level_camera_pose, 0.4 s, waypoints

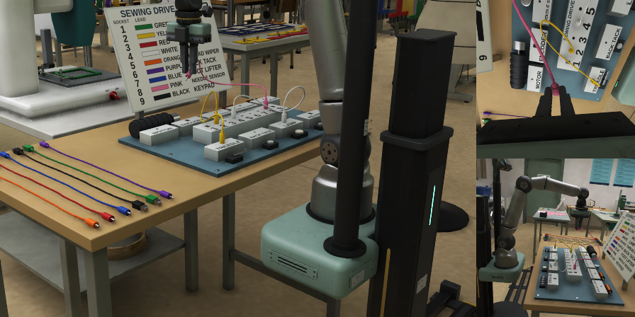R -128 324 1575, -1 100 -1, 89 0 -45, 13. Base. Camera 539, 0 34 94, 100 -1 0
R468581644499600499589500455013 B500500500

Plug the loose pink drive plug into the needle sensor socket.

R478576674518591537589500455000
